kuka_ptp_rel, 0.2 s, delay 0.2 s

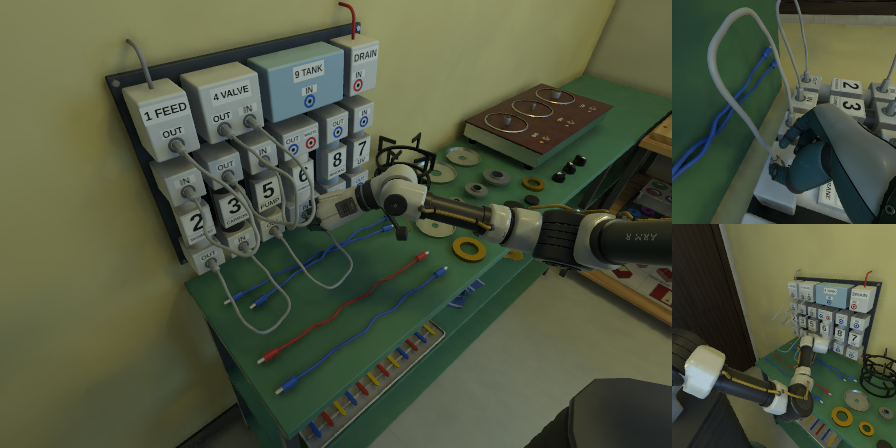R joints 11 44 87 56 -38 -79, 564 -511 903, 62 -47 -62, 61 80 0, 12, tips 15 28 124, 15 66 125, 6 43 74, -10 40 66, -21 39 59. Torso joints 374. Base. Camera 388 119 1481, 15 -73 -67, -98 -21 1

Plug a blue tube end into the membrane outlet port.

PTP_REL {A1 -2.71, A2 3.03, A3 4.19, A4 -3.07, A5 -0.13, A6 7.82}
GRIP(12.4)
